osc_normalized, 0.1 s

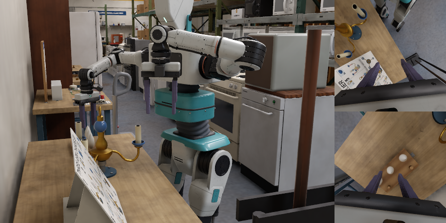R 315 -430 127, 0 0 -100, 97 26 0, 58. L 380 260 329, 0 0 -100, -71 71 0, 78. Base. Camera 1129 1210 597, -62 -76 -22, -77 63 0

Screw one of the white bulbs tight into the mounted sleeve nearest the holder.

[-0.001, 0.004, -0.082, 0.000, 0.000, 0.000, 0.09, 0.000, 0.000, 0.000, 0.000, 0.000, 0.000, -0.22, 0.000, 0.000, 0.000]
